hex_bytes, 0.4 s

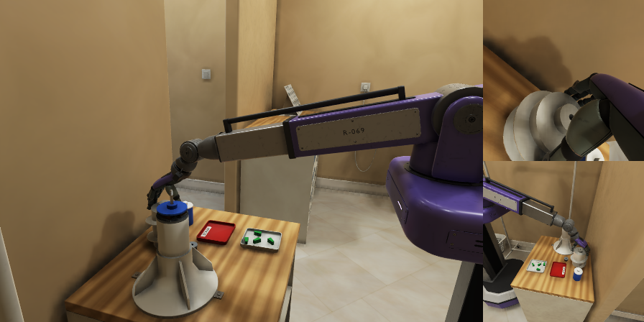R -241 454 894, 4 100 2, -96 3 29, 93, tips 15 -11 122, 22 103 119, 4 105 123, -13 105 119, -28 100 99. Camera 584, 1 30 95, 100 -2 0

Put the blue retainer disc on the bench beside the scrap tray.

8247DE59F80080080029E7FF8A68007FE7758297FF75F8018007608067FF77F83A
